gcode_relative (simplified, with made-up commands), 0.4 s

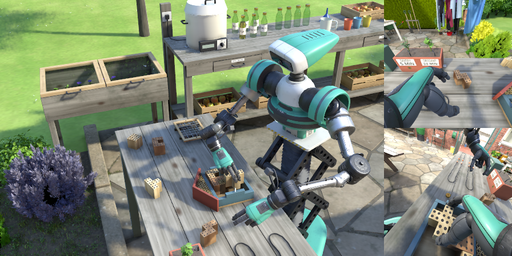R 433 29 106, -33 10 -94, 31 95 0, 84, tips 15 -3 124, 24 96 125, 6 96 125, -10 43 56, -22 42 51. L 605 300 147, 1 -58 -81, -100 -1 -1, 73, tips 15 -2 124, 24 -90 125, 6 -91 125, -10 -40 66, -21 -39 60. Base. Camera 1414 1174 1263, -48 -71 -52, -82 57 -4

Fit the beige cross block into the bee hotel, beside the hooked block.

T1 G91 G1 X-0.1 Y0.4 Z-24.1 A0.0 B0.0 C0.0 S69.6
T2 G91 G1 X0.0 Y0.0 Z0.0 A0.0 B0.0 C0.0 S73.7
